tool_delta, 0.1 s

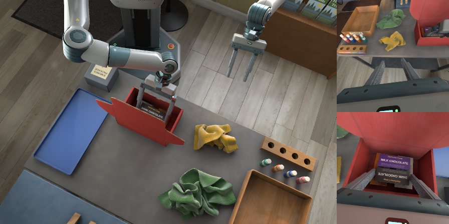R -19 1171 442, -23 85 -48, -90 0 44, 128. L 338 1038 561, -17 77 -62, -96 0 27, 60. Base. Camera 1224, 4 93 35, 100 -5 0

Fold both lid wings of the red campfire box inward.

R508500484500500500500 L500500500 B500500500
